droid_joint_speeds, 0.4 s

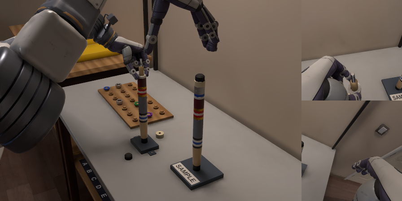R joints 127 39 -83 86 -90 97 -133, 556 -188 1226, 0 0 -100, 100 0 0, 96, tips 15 -12 123, 21 106 124, 4 106 125, -13 107 122, -28 104 102. L joints 89 65 -70 124 63 -77 97, 543 213 1013, 23 -45 -86, -89 -45 0, 13, tips 15 -27 125, 15 -65 126, 7 -45 63, -10 -43 55, -22 -42 51. Torso joints 582. Base. Camera 386 -806 1424, 16 88 -44, 98 -19 -3

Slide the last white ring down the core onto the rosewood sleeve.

[0.00, 0.00, 0.00, 0.00, 0.00, 0.00, 0.00, 0.00, 0.000, 0.000, 0.000, 0.000, 0.000, 0.000, 0.000, 0.000, 0.000, 0.000, 0.000, 0.000, 0.000, 0.000, 0.000, -0.08, 0.45, 0.09, 0.09, 0.19, 0.20, -0.28, 0.71, -0.001, 0.030, -0.002, 0.000, -0.033, -0.002, 0.000, 0.006, 0.009, 0.001, 0.009, 0.007, -0.002, -0.002, 0.006, 0.000, 0.000, 0.000, 0.000]
